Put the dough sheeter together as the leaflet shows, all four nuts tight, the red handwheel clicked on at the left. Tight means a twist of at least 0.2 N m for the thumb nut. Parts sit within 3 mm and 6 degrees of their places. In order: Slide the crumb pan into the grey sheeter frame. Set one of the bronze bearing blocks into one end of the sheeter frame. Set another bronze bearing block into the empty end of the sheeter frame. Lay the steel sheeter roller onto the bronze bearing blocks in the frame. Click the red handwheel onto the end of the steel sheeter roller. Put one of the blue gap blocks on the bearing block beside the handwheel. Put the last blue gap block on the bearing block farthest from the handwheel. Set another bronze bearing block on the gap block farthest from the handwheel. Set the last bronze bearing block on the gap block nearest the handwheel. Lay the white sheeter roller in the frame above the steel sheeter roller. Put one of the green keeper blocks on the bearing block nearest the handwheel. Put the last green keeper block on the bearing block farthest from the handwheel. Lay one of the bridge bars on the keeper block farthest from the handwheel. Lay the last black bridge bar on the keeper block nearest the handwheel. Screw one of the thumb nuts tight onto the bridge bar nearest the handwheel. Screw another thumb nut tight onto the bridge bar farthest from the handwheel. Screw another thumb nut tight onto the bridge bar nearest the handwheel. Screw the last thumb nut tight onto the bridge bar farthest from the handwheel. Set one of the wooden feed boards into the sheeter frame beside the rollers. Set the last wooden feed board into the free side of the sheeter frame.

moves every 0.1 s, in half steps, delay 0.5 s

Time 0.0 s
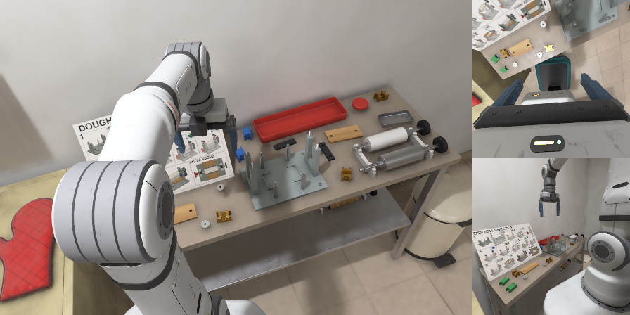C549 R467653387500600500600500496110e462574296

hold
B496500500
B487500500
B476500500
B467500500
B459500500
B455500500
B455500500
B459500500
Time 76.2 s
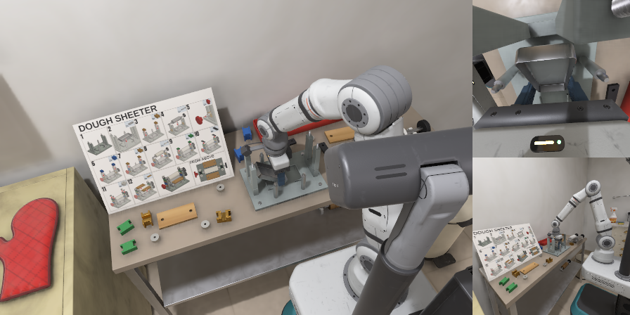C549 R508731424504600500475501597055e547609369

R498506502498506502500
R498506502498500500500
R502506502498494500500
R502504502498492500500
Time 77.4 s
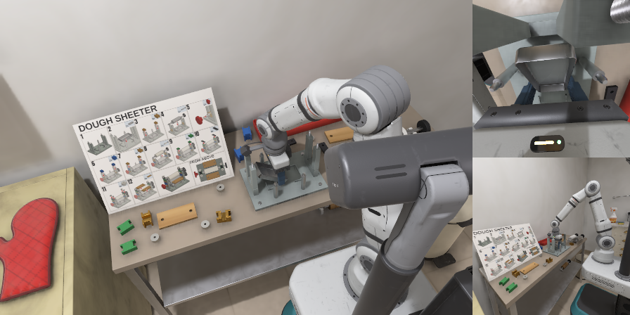C549 R508731424504600500471502596055e547609370

hold
R506500500500500494500
R510498503503498486500
R512496505505498482500
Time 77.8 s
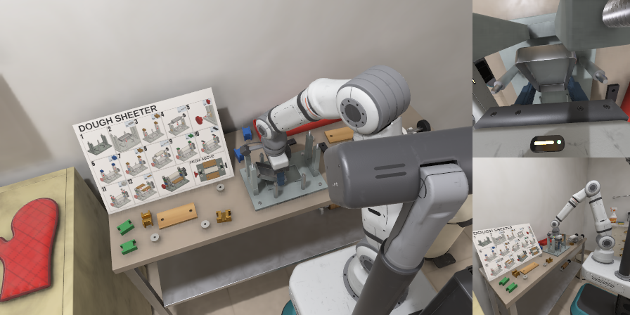C549 R508731424505600500475501597055e547609370

R512496503505498482500
R512498503505498482500
R512498505505498482500
R512500505505500482500
R512502503505500482500
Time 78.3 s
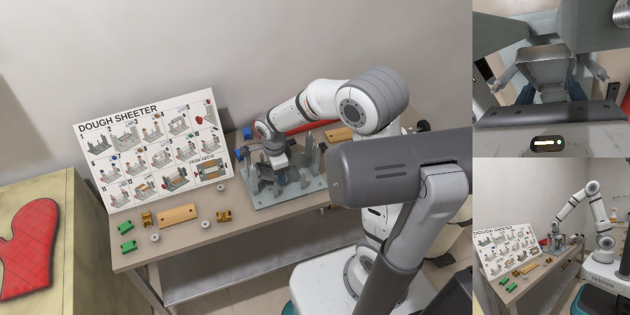C549 R509731424511599501474502597055e545610370

R510502503505498482500
R510502503505498482500
R512502503505498484500
R512502503505498486500
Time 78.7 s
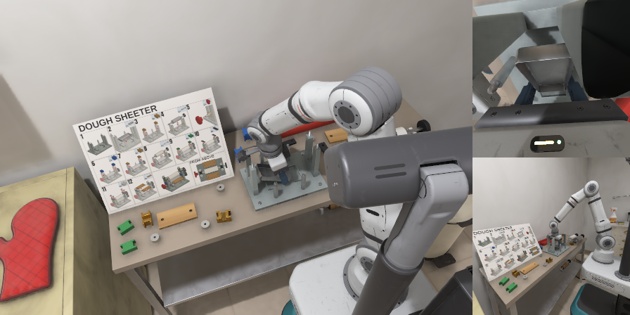C549 R512730425524597505473501596055e543610371

R508500503
R502500500502500496500
R500498500
hold
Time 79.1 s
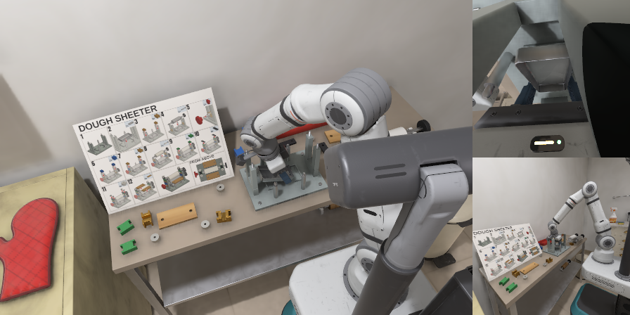C549 R514731425535593509472501596055e540612372

hold
hold
R500502500
R500506500
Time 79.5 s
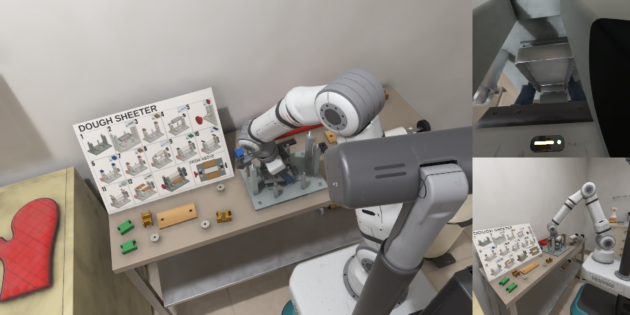C549 R516731426542590512472500596055e538612372

R500508500
R500510500
R500510500
R500500500
hold
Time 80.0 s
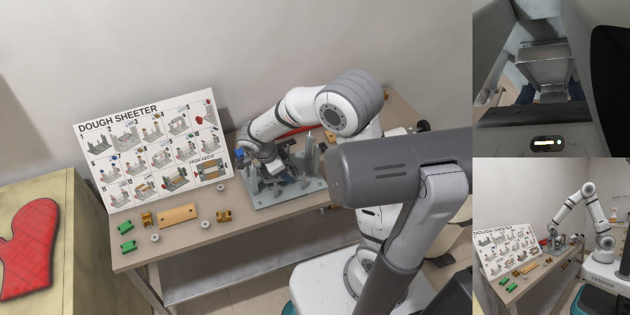C549 R516732426542590512472500596055e538612373

hold
hold
hold
hold
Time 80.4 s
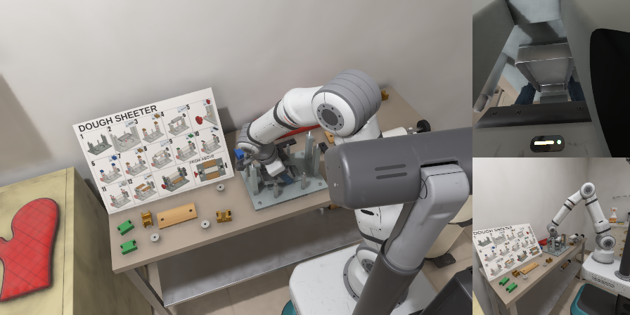C549 R516733426542590512472500596055e537613373

R500500500500500500512
hold
R500500498
hold
R500498500498500502500
R498494500498500506500
R494488500497500512500
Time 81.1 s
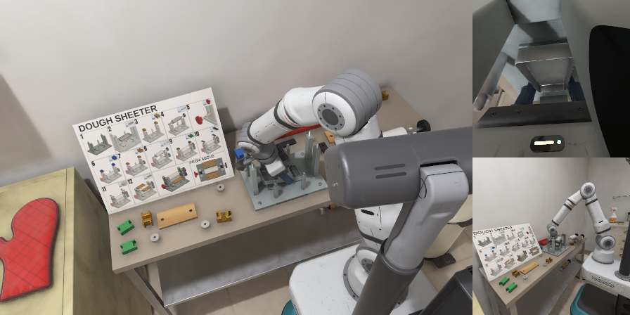C549 R516733426542590512472500596055e537613373

R490488497495500518500
R488490495494500520500
R486492495494500520500
R486492495494500520500
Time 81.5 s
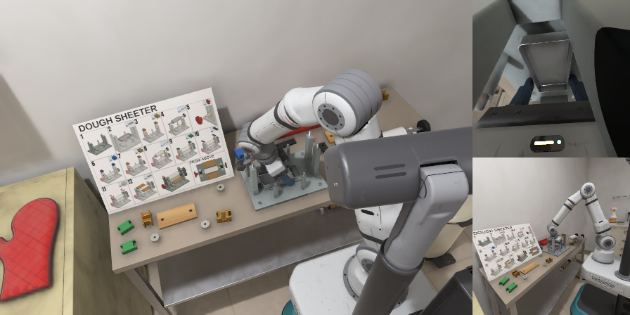C549 R516733426541590512472501596067e537613373

R484494495492500521500
R482494495492500521500
R482494495494500520500
R482496495494500520500
